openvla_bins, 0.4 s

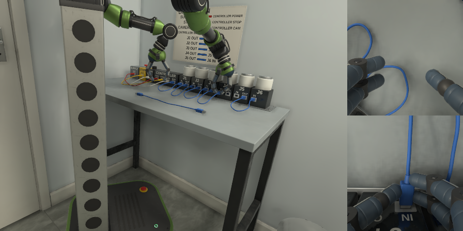R 236 -124 1047, -15 91 39, -86 -31 40, 8, tips 0 -12 144, 12 13 146, -12 14 147. L -78 -195 1062, 5 94 33, -100 6 -1, 46, tips 0 32 145, 12 -31 146, -12 -31 146. Base. Camera 1062, 8 -94 -32

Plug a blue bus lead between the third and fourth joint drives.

128 128 128 128 128 128 0 128 128 128 128 128 128 128 128 128 128 128 128 128 128 128 95 128 128 128 128 128 128 128 128 128 128 128 128
